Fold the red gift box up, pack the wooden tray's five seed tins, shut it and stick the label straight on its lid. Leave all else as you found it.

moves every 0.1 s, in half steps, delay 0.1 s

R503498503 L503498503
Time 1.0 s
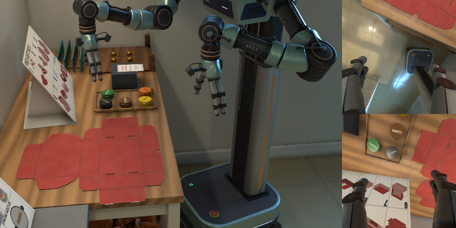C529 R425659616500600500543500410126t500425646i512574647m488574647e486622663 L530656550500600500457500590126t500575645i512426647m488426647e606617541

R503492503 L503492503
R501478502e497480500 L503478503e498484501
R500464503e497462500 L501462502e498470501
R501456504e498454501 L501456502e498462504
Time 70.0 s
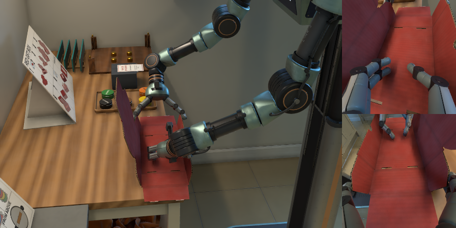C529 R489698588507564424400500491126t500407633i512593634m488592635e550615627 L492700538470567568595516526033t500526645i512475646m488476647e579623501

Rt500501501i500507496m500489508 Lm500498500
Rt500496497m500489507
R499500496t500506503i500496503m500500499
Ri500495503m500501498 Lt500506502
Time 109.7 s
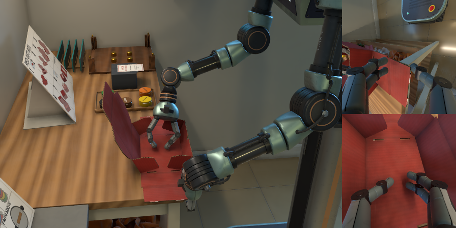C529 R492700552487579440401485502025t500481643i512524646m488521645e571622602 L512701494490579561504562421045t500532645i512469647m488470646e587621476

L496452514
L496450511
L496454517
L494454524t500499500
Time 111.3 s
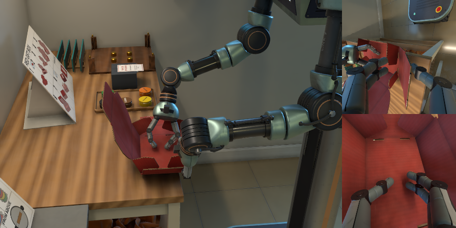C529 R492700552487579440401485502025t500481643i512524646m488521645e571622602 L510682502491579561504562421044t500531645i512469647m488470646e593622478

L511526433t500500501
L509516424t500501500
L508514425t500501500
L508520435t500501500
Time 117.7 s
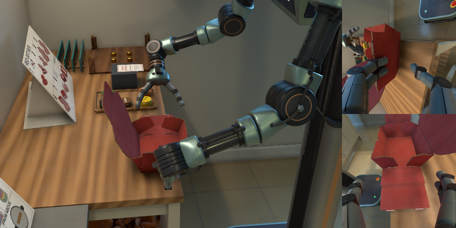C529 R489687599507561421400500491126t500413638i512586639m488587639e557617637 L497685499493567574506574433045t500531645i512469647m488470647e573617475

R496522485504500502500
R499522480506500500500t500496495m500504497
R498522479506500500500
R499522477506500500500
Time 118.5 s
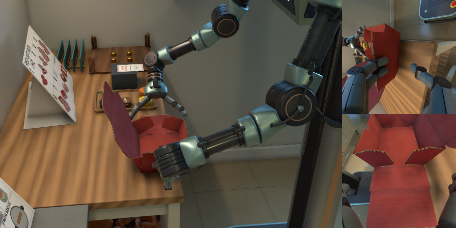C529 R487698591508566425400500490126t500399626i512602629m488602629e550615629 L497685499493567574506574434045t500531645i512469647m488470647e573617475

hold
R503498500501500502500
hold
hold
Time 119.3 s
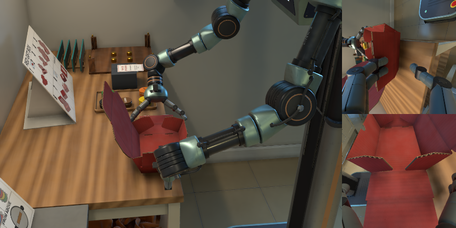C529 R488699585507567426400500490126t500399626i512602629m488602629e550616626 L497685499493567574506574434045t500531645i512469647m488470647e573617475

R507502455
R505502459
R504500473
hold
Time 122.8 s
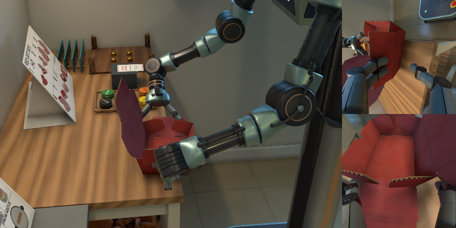C529 R490697575507564424400500490126t500416640i512584641m488583642e554618621 L497685499493567574506574434044t500531645i512470647m488470647e573617475

R500502516t500485488i500518487m500516489 L495486463500514500500
R500502518t500483486i500519486m500518488 L492482457500516500500t500499500i500501500m500501500
R500504518i500512492 L497478466500510497500t500493498i500505499m500505499
R501502517t500495495 L506456485503490482500t500499500i500501500m500501500
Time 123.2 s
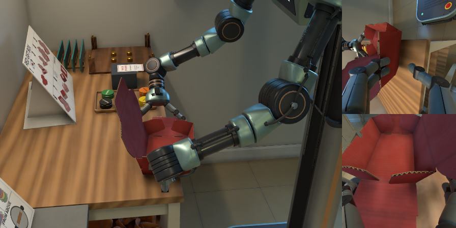C529 R490698577507564423400500490126t500403630i512598631m488596633e553617622 L496683493499567575501575433037t500528645i512474647m488473647e567614472

R506502516i500502498 L515434506506468466500t500494499i500504499m500504499
R514500514501504502500 L521428522507458462500t500502501i500500501m500500501
R522500510503510500500 L521436532507456462500
R528498505503512500500i500502499 L515456542509456461500
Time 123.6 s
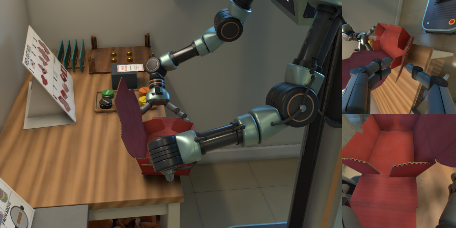C529 R490699580507564424400500492126t500398626i512600630m488602629e554618624 L497671493498564577528574439030t500524645i512476646m488476646e574615469

R529498504503512500500 L507476552510454460500t500501500
R529498504503512500500 L503494563510454460500
R528498502503510500500 L501504567509454461500
R520498502 L501506570508454459500
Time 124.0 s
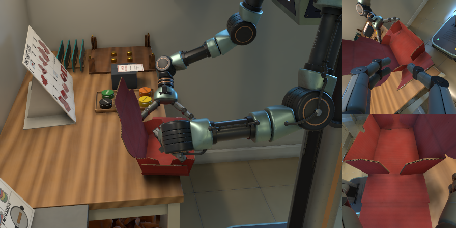C529 R496699581500566425400500500126t500398626i512603629m488602629e566622626 L499665503491561579565563459034t500526645i512475647m488475647e582619472

R508498501500502500500 L503506568508456459500
L503506568509454461500
L501506570509454461500
L504506570508454459500
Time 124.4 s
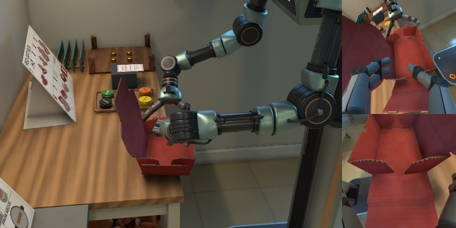C529 R498699582498567426400500503126t500398626i512603629m488602629e570623626 L499667518482560578590541489034t500526645i512475647m488475647e588623483

L503504566506458464500
L502502540505474478500
hold
hold
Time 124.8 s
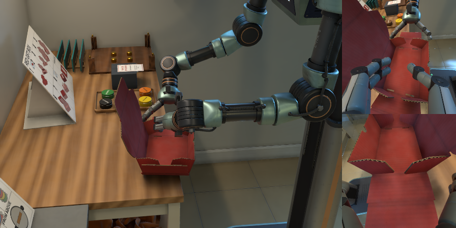C529 R498699582498567426400500503126t500398626i512603629m488602629e570623626 L499668531475562575597518517034t500526645i512475647m488475647e592625495

R502498499
hold
hold
hold
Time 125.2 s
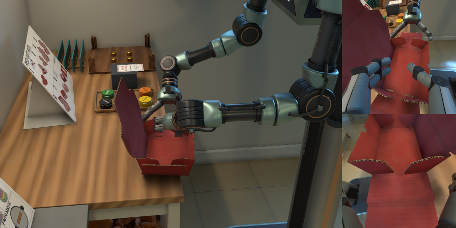C529 R498699581498567426400500503126t500398626i512603629m488602629e570623626 L499668530475562575597517518034t500526645i512475647m488475647e592625495

L504498499
hold
hold
hold
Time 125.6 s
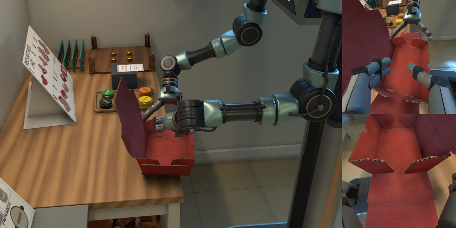C529 R498699582498567426400500503126t500398626i512603629m488602629e570623626 L499668530475562575597517518034t500526645i512475647m488475647e592625494

L498534525496500498500
L493570550493500498500
L493580550490502498500
L494574534485504497500
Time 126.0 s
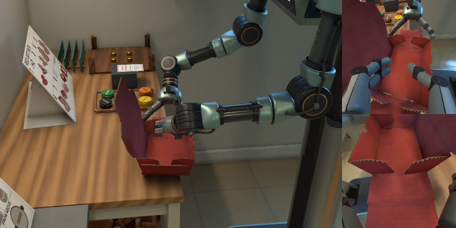C529 R498698582498567426400500503126t500398626i512603629m488602629e570623626 L498676535476563574597517517034t500526645i512475647m488475647e590625500

L496568517481506496500
L498564507479506494500
L500560503481504496500
L500554503481504496500
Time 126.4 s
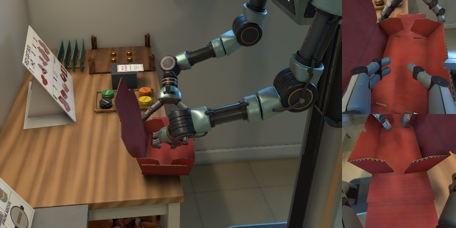C529 R498699582498567426400500503126t500398626i512603629m488602629e570623626 L497692540481573566598515511034t500526645i512475647m488475647e583623506

L501540502486504496500
R502498499 L501526502
R502498493 L504520499497500500500m500499500
R498500486
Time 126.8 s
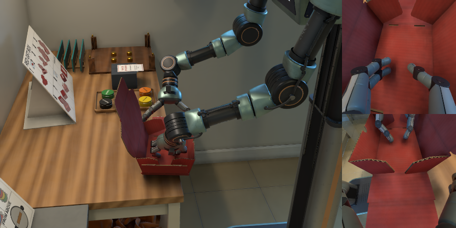C529 R498698582498567426400500503126t500398626i512603629m488602629e570623626 L496700541485579560599514507034t500526645i512475647m488476647e578622507

R494502474500498500500 L503520497497500500500t500500501
R494500465500496500500
R495500463500494500500 Lt500501502
R496498464
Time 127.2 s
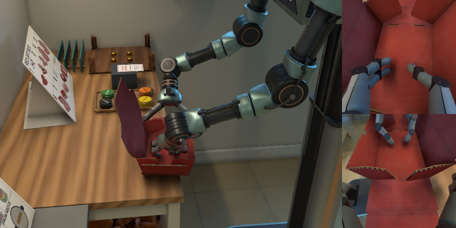C529 R498699577499567426400500502126t500398626i512603629m488602629e569623623 L496700541485579559599513507033t500526644i512475647m488475646e577622507

R496498477
R498500491
R497500497500498500500i500498501 Lt500501502
hold
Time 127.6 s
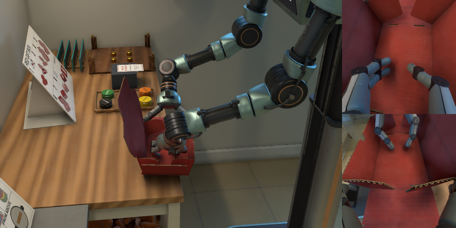C529 R498698572500567425400500500126t500398626i512604628m488602629e568623620 L496700541486579559599513507033t500526645i512475647m488475646e577622507

Rt500504504m500495503 Lm500500501
R500498497t500512510m500487508 L503520497
R502496496497498500500t500512510i500501499m500487508
R502496496t500512509i500501499m500488507
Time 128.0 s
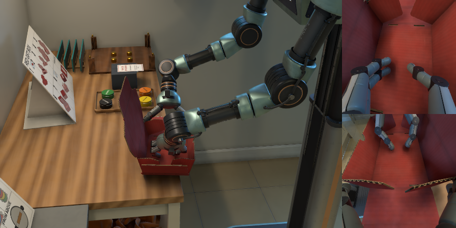C529 R498698572500567425400500500126t500403630i512601629m488596633e568623620 L496700541486579559599513507033t500526645i512475647m488475647e577622507

R500496494497498500500t500500499i500498502m500501499
R499494496497498500500t500500499i500496503m500502498 Lt500502502
R500494497496498501500i500495504m500502499
R500494497496498501500t500503503i500493505m500498501
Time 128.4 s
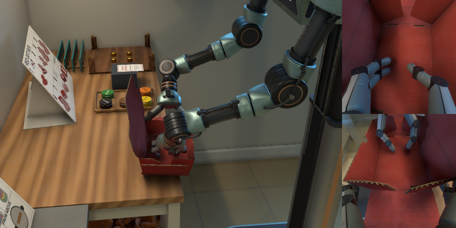C529 R498697572500565424400500500126t500410635i512601630m488590636e568623620 L496700541486579559599513507033t500526646i512475647m488475647e577622507

Lt500502501
R499496496t500502502
Rt500502501i500495502m500498501 Lm500499500
Rt500502501i500495502
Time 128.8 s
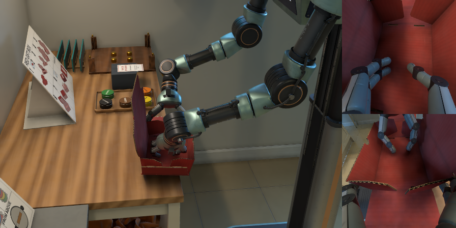C529 R499697572500563422400500500126t500412637i512597633m488588637e568623621 L496700541486579559599513507033t500526646i512475647m488475647e577622507

Rt500503501m500498501
Rt500504502i500498502m500497502
Rt500504503i500498502
Rt500504502i500497502m500497502
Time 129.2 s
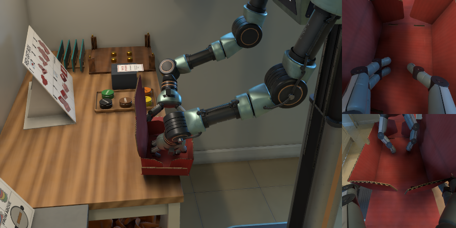C529 R499697572500563422400500500126t500414638i512593634m488587638e568623621 L496700541486579559599513507033t500526645i512475647m488475646e577622507

Rt500504502i500495503m500496502
Rt500504502i500494503m500494503
Rt500504503i500494504m500493504
R499500496500498500500t500505503m500493504
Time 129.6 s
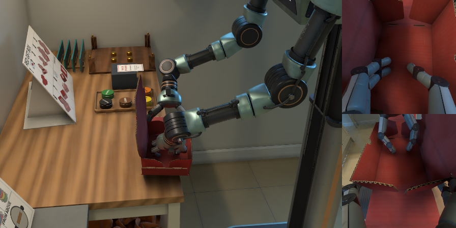C529 R498697572500563422400500500126t500417639i512592635m488586638e568623621 L496700541486579559599513507033t500526645i512475647m488475646e577622507

Rt500506503i500494503m500492504 Lt500503502
R500500494t500507503i500493503m500490505 Lm500499501
Rt500507503i500494503m500489505
Rt500507503m500488505
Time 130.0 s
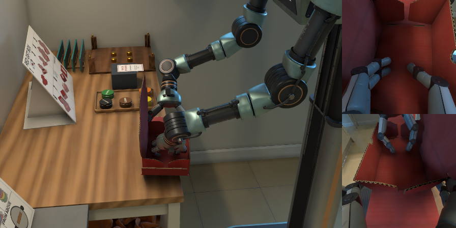C529 R498696572500563422400500500126t500421642i512587637m488583640e568623621 L496700541486579559599513507033t500526646i512475647m488475646e577622507

Rt500507503i500496502m500487505 Lt500503501
Rt500507503i500495503m500486506 Lm500498501
Rt500508503i500494503m500485506
Rt500509503m500483507
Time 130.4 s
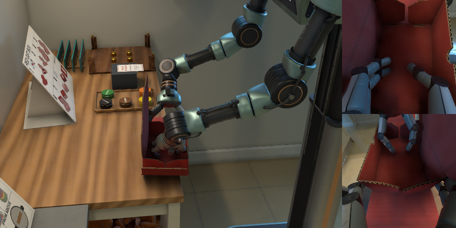C529 R498696572500563422400500500126t500424643i512584639m488581641e568623621 L496700541486579559599513507034t500526645i512475647m488476647e577622507

Rt500507503i500496502m500488505
Rt500501501i500499501m500497502
Rt500499499i500502499m500501499 Lm500497501
Rt500497498i500503498m500502498
Rt500497498i500503498m500502498
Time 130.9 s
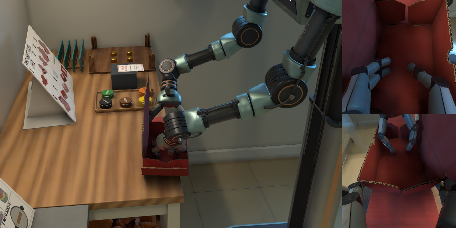C529 R498696572500563422400500500126t500423643i512585638m488583640e568623621 L496700541485579559599513507034t500526645i512475647m488476647e577622507

hold
hold
Lm500496501
hold
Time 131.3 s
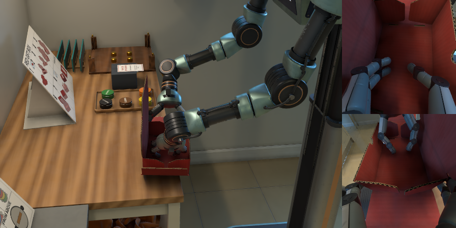C529 R499697572500563422400501500126t500420641i512588636m488585639e568623621 L496700541485579559599513507034t500526645i512475647m488476647e577622507

Ri500499501
hold
Ri500498501
hold
Ri500497502
Lt500502502
L506516498t500508502i500495500m500491501
L504500499503496503500t500510502i500494500m500489501
L506478498508494504500t500511502m500489500
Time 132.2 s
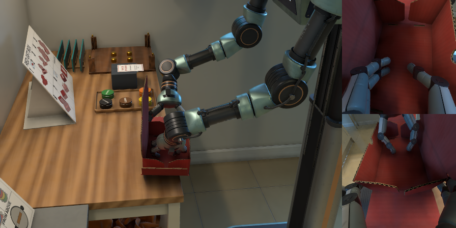C529 R498697572500563422400501500126t500420641i512588637m488585639e568623621 L496700541485579559599513507037t500526646i512473647m488471647e577622507

Rm500499500 L510438497519492507500t500510501m500499499
Rm500499501 L512404490527490511500t500501499m500503499
L513398478526488509500t500497499m500504500
Rt500502501 L507404462521486509500t500496499
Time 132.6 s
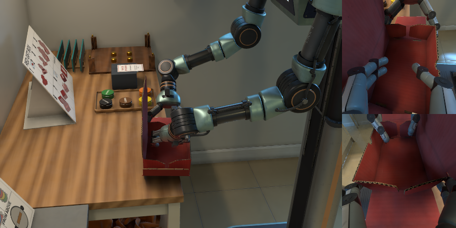C529 R498697571501563422400501499126t500420641i512587637m488585639e568623621 L497686539477569568597516516050t500535646i512470647m488467647e586624505

L502412446515484508500t500497499
L501426436508492509500m500501500
R497500500 L503450432498516520500
R492500499500496500500i500499500 L506470430489538530500
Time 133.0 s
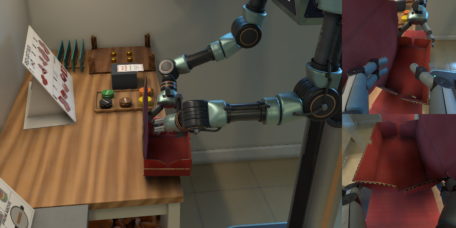C529 R498697571501563422400501499126t500420641i512587637m488584639e568623621 L498669528468562571595522523045t500532645i512469647m488469647e595625496

R486498499500494500500 L507484428486546536500
R483498499501492502500 L509488427486548536500
R483500499501492502500 L509488427484550537500
R483498499500492500500 L510488428484548537500
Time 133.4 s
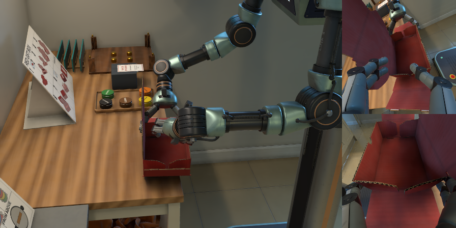C529 R495697571505563423400500494126t500420641i512587637m488584639e563622620 L499665512477563574588547488045t500532645i512469647m488469647e592623480

R483498499500492500500 L512490430486548536500
R484498500498492501500t500502500i500500501 L509492430484548537500
R492498499i500501500 L504504436484548537500
L502520443484548537500
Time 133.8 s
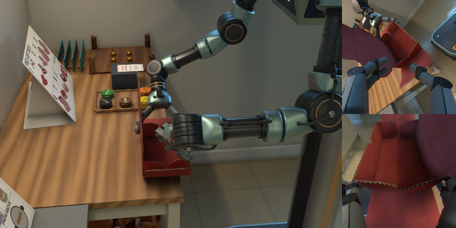C529 R491697571509563422401500489126t500421641i512588637m488584639e555619619 L501664497485567573562564454045t500532645i512469647m488469647e589618468

Ri500499500 L497544453484548537500
Rt500501501 L493564461484546534500
Rm500499500 L491572471485544531500
L490574479485538529500
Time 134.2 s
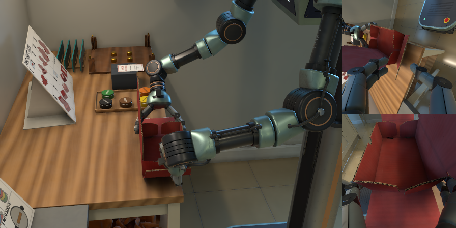C529 R491697571509563423401500489126t500421641i512588637m488585639e554618619 L500675486493571570524569432045t500532645i512469647m488469647e581616466

L495566497487522516500
L500552506490506506500
L504526507
hold
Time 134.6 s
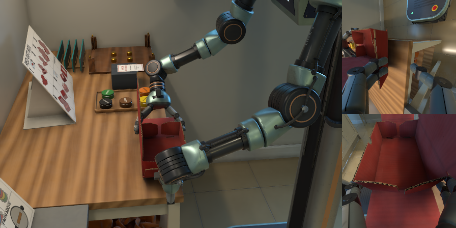C529 R491697571509563423401500489126t500421641i512588637m488584639e554618619 L499688485494576565507565424045t500532645i512469647m488469647e573616470

Ri500499501 L501498502
hold
Rt500499499i500502500m500501499 L502498506
R501498502t500498499 L505492525500498500500
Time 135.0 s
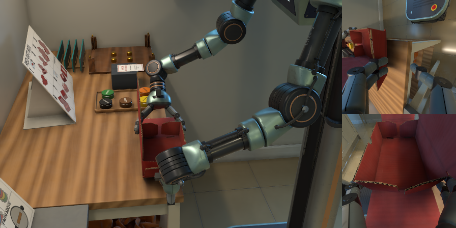C529 R491697571509563423401500489126t500421641i512588637m488584639e554618619 L499689486494576564507565424045t500532645i512469647m488469647e573616470

Rt500498499i500502499m500501499 L506486542
L504482549508498501500
Rt500499500m500501500 L501480541514498501500
Rt500499500i500499500 L499486524
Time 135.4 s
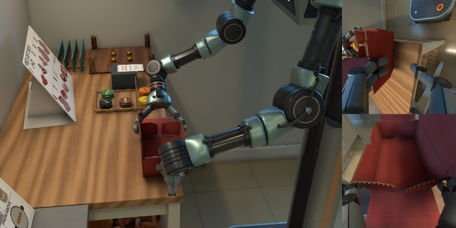C529 R491697571509563422401500489126t500418640i512591636m488585638e554618619 L499686494493574567508568427045t500532645i512469647m488470647e577618473

hold
Rt500501500 L501498502
hold
L502496506501500502500
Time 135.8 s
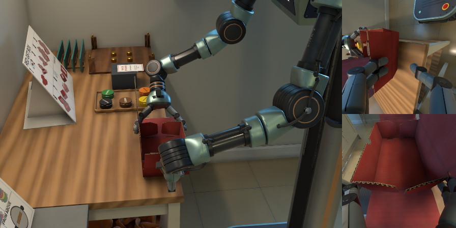C529 R491697571509563423401500489126t500418640i512590636m488586638e554618619 L499685496493572569508569428045t500532645i512469647m488470647e577618474

L501490523507500502500
L498484538511500501500
Ri500499501 L498486544510500499500
L498490544508500501500
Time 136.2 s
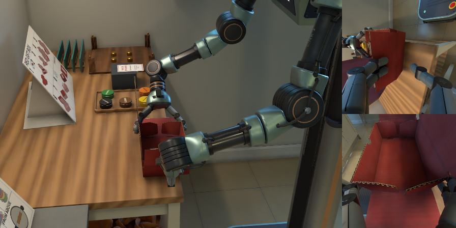C529 R491697571509563423401500489126t500418640i512590636m488586638e554618619 L498683501492568573508573432045t500532645i512470647m488470647e577619476

L498494544
L498498544504500502500i500500499
L499500543
Rt500501501 L498502538
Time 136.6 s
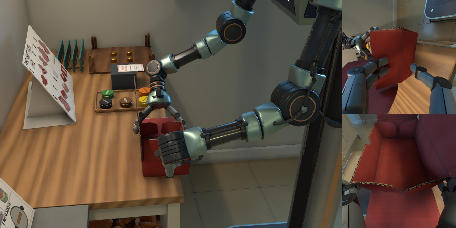C529 R491697571509563422401500489126t500418640i512590636m488586638e554618619 L497682511492565575507576435044t500532645i512470646m488470647e577620481

L498506535492500499500
L499508530485500497500m500498500
L501504520489500499500
Lm500496500
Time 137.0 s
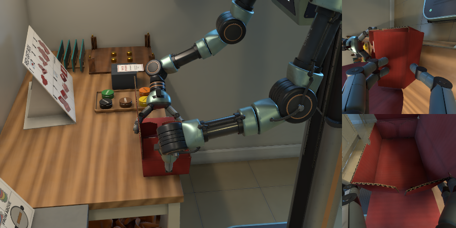C529 R491697571509563422401500489126t500418640i512591636m488586638e554618619 L497684517492570571508572431043t500532645i512470646m488472646e577621487

Ri500498501 L501500502m500496501
Rt500502500 Li500500501m500496501
L501500502497500500500t500495500i500504501m500502501
L502502512487498498500m500503500
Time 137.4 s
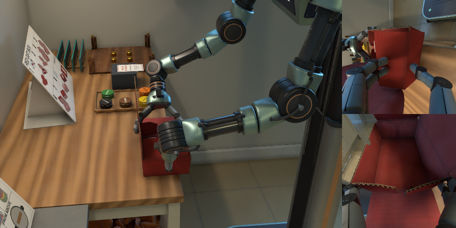C529 R491697571509563422401500489126t500419640i512591635m488586638e554618619 L497684518492570571508571430045t500532645i512469646m488470646e577622488

L500504518479498497500t500492498i500506499m500506499
L494508515475498498500t500483494i500515496m500515496
Rt500500501i500497502 L488512508472500498500t500484495m500513497
L484514506472500498500t500492499i500506499m500505500
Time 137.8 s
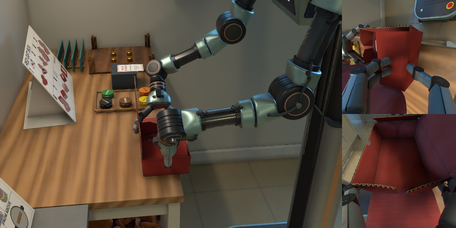C529 R491697571508562422401500489126t500419640i512591635m488587638e554618619 L496686519493580559510559420026t500522643i512478645m488480644e578622493

Rm500499500 L482512507475500498500t500501502i500498502m500497502
L490508506486500499500t500503502i500496502
Rt500500499i500495503 L495506504494500500500t500503501i500496501m500497501
Ri500495504m500498501 Lt500502501m500497501
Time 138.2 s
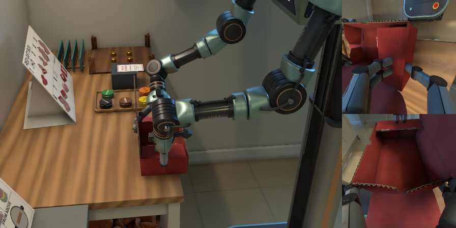C529 R491697571508562422401500490126t500419641i512592635m488587637e554618619 L493688520494588547511547413025t500522644i512479646m488479645e574621499

Ri500494504 Li500497501
L501502502500500503500t500502501m500497501
L500508503495500510500
Rt500500501 L498516501489498515500t500501500i500499500
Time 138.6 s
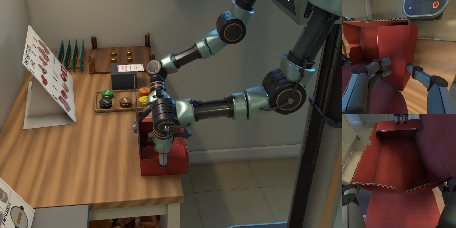C529 R491697571508562422401500490126t500419639i512591636m488586638e554618619 L492688520493588546510547412031t500525646i512476646m488477646e575621499

Ri500494503 L497518500489498517500
Ri500495503m500501500 L496518501487500519500
Rm500501500 L494520500489500517500
L493520498493500516500i500501500
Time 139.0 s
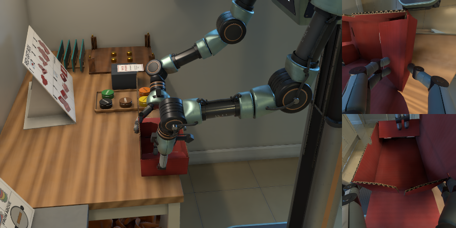C529 R491697571508562422401500490126t500418640i512588637m488586638e554618619 L491692520481591538505540408034t500526646i512474646m488476646e579623503

Ri500497502 L493518495494498515500
Ri500498502m500499500 L493516495495498512500
Ri500499501 L496510498496500508500
hold
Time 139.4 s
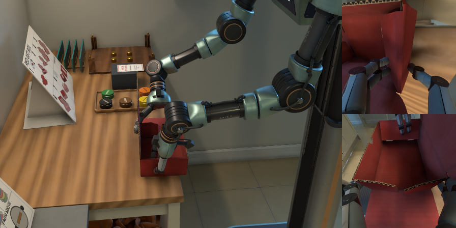C529 R491697571508562422401500489126t500418640i512588637m488586638e554618619 L489695519473590535502537407035t500526646i512472647m488475646e582623504

hold
Ri500499500 L502502499
L502506496501500502500t500495498i500507499m500504499
Ri500500499 L504510492503500500500
L504510492504502502500t500496499
